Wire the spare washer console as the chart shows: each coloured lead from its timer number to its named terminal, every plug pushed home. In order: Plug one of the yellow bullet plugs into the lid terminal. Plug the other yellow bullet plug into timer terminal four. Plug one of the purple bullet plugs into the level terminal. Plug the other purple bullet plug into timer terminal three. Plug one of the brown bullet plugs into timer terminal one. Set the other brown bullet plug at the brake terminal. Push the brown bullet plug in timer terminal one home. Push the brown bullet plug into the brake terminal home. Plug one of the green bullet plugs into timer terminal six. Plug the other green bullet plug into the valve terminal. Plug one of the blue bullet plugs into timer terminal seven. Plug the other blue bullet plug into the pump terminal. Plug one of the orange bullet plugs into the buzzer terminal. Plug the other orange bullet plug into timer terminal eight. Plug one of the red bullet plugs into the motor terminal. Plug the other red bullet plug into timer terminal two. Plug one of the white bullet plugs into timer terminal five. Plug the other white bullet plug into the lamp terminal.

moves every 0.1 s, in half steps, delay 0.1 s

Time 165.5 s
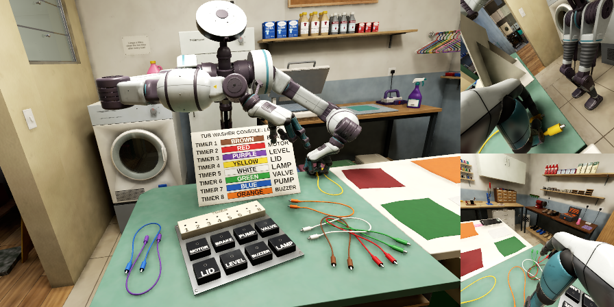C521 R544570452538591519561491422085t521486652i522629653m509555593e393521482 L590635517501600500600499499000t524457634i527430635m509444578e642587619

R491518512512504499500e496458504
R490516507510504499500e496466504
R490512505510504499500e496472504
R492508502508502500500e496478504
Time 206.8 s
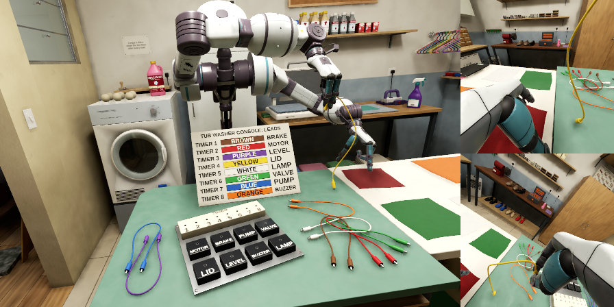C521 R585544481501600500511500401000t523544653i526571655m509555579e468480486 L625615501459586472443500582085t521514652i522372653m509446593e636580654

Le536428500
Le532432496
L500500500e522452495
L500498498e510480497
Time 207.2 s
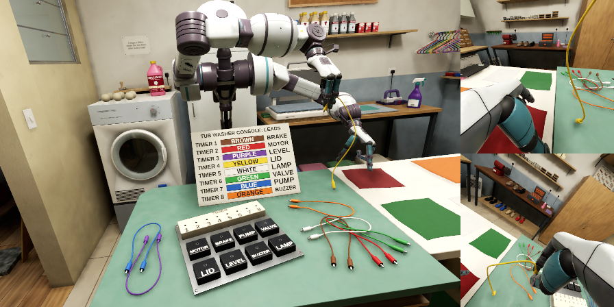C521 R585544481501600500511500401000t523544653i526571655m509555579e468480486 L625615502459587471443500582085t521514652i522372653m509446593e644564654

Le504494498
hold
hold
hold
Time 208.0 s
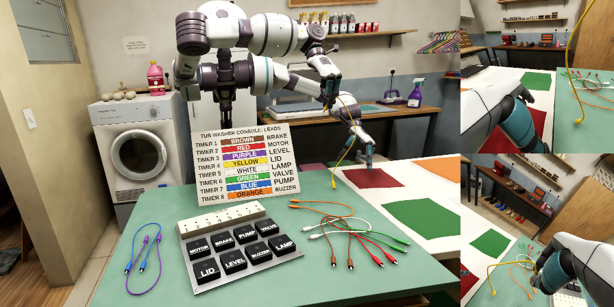C521 R585544481501600500511500401000t523544653i526571655m509555579e468480486 L624615501459586471444501583074t522507653i522379655m509446593e645561654

L492504494492502498500t500489500i500507499
L490504491490504497500t500489500i500504498
L489506489488506497500t500489500
L485508487486508497500t500489500i500504499
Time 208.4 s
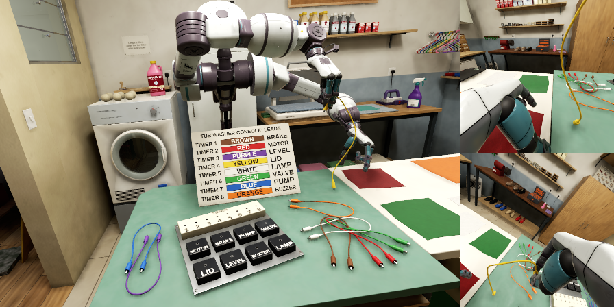C521 R585544481501600500511500401000t523544653i526571655m509555579e468480486 L623616499459585467446507584057t522494653i522388655m509446593e644563654

L483510485482510499500t500489500i500507500
L483510483482510499500t500489500i500510500
L483512483482510497500t500490500i500510500
L477512483480510497500t500491500i500511500
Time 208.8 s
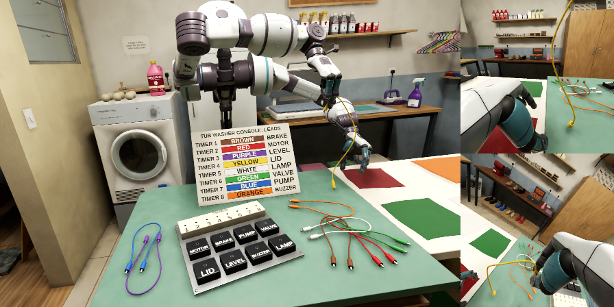C521 R585544481501600500511500401000t523544653i526571655m509555579e468480486 L619618495458581460453518586039t522481653i522397655m509446593e643566654

L473516481478510499500t500492500i500511500
L471516480478510501500t500492500i501511500
L473516481478510501500t500499500i501510500
L473516483482510499500t500498500i500505500
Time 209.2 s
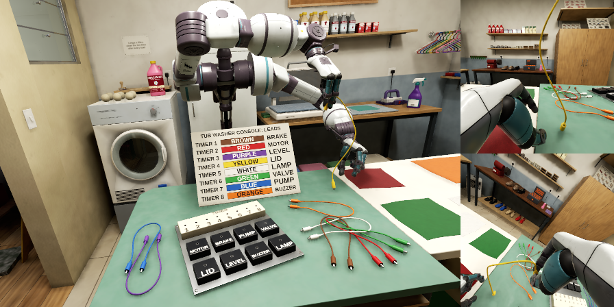C521 R585544481501600500511500401000t523544653i526571655m509555579e468480486 L613621491455575451459532586023t522471653i522410655m509446593e642571652

L475516485486508499500t500502500i499500500
L477514487490506499500t500496499i500503499m500500499
L478512491492504502500t500499500i500501500m499500500
L480512491492504502500m500500501
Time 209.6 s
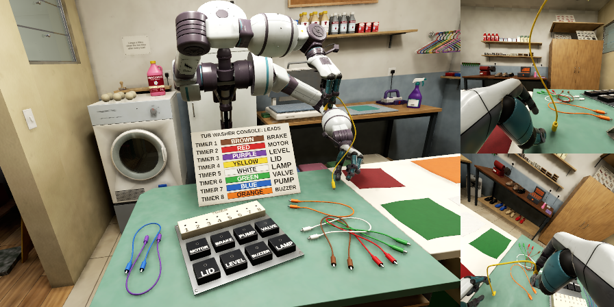C521 R585544481501600500511500401000t523544653i526571655m509555579e468480486 L608624487453570446464541584020t522470653i523415654m509446592e641574649

L480512493t500496500i500504500m500500499
L484508495498502500500t500499500i500501500m500500501
L488506497t500498500i500502500m500499500
L490506497t500501500i500499500m500500501
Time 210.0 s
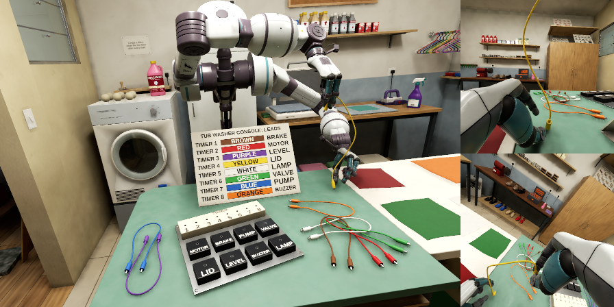C521 R585544481501600500511500401000t523544653i526571655m509555579e468480486 L604626486452568445466543583016t522468653i523416655m508446593e640578648

L490506497
L490504499
L492504500
hold
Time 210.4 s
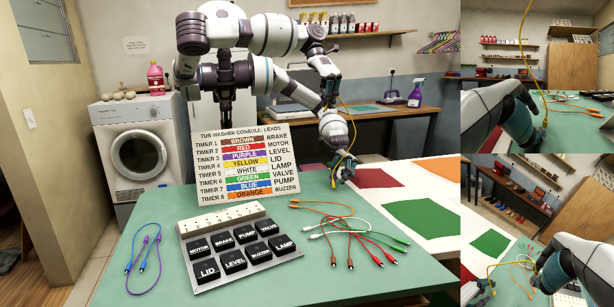C521 R585544481501600500511500401000t523544653i526571655m509555579e468480486 L602627486452568445466543583017t522469653i523416655m509446593e638581647

L498502500
L498502500
L496502500
hold
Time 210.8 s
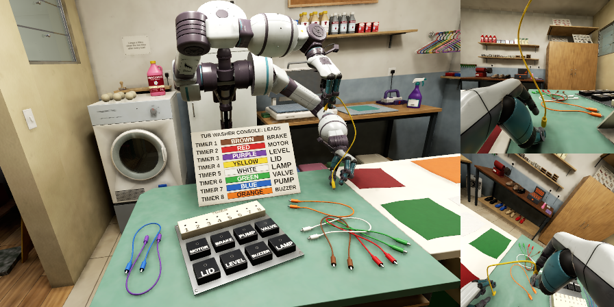C521 R585544481501600500511500401000t523544653i526571655m509555579e468480486 L601628486452568445466543583018t522469653i523416655m509446593e637582648

hold
hold
L490498493510498497500
L481498489520498493500
L484498491516498493500
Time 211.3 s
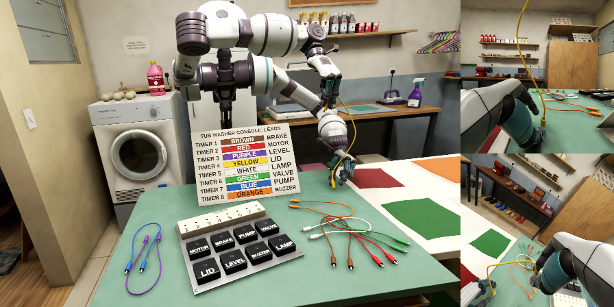C521 R585544481501600500511500401000t523544653i526571655m509555579e468480486 L600628485452570447466541584017t522468653i523416655m509446593e636584647

L494498498
L500500502502500500500
hold
hold
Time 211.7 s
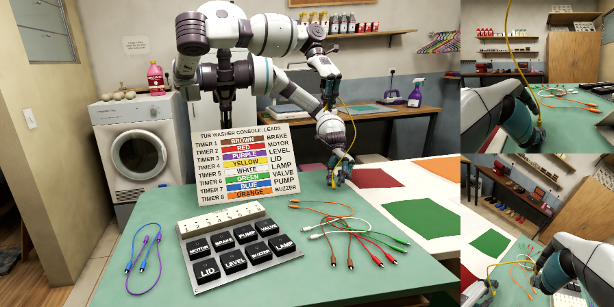C521 R585544481501600500511500401000t523544653i526571655m509555579e468480486 L598628485455575452466536587017t522468653i523416655m509446593e635586646

hold
hold
hold
hold
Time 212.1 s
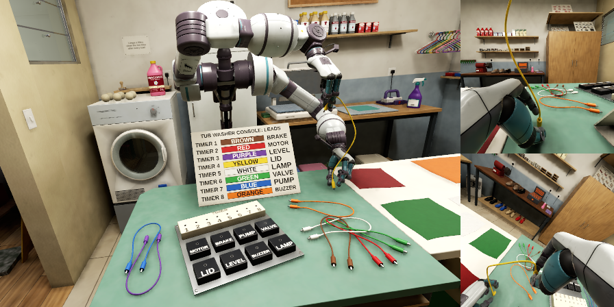C521 R585544481501600500511500401000t523544653i526571655m509555579e468480486 L598628485455575452466536587017t522468653i523416655m509446593e635586645

L500500498502500498500t500499500
Lt499496500i500504500
L500500498502500500500
Lt500496500
